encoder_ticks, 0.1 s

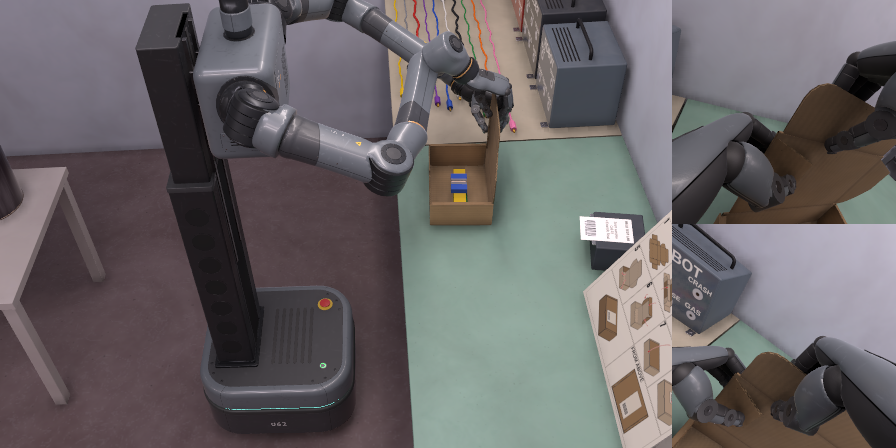R joints 65 28 -64 99 29 -88 79, 619 47 1027, 10 0 -99, 99 -4 10, 2, tips 16 35 123, 24 54 125, 6 54 125, -13 53 122. L joints 38 61 -55 104 97 -12 43, 616 73 959, -5 -91 -42, -100 5 1, 4, tips 17 -37 122, 24 -57 123, 6 -58 123, -14 -58 121. Torso joints 683. Base. Camera 350 -1508 2181, -6 72 -69, 100 2 -7
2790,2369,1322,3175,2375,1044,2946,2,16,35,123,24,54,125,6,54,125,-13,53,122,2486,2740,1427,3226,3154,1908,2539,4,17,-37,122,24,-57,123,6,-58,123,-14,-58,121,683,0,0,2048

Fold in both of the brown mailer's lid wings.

2800,2368,1335,3178,2386,1028,2941,9,16,29,122,25,61,124,6,60,124,-14,59,121,2486,2740,1428,3224,3155,1907,2538,0,20,-58,113,23,-47,119,6,-55,122,-14,-53,119,684,0,0,2048
